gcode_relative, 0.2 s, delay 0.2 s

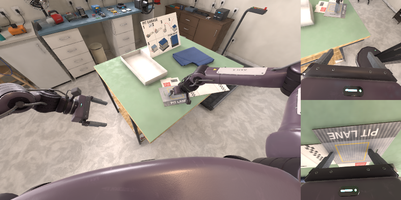R 574 -260 868, 43 4 -90, -8 100 0, 109. L 397 182 997, 6 -71 -70, -100 -8 0, 110. Base. Camera 125 -8 1449, 58 -7 -81, -13 -99 0

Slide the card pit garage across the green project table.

T1 G91 G1 X-15.9 Y22.0 Z0.5 A0.0 B0.0 C0.0 S110.0
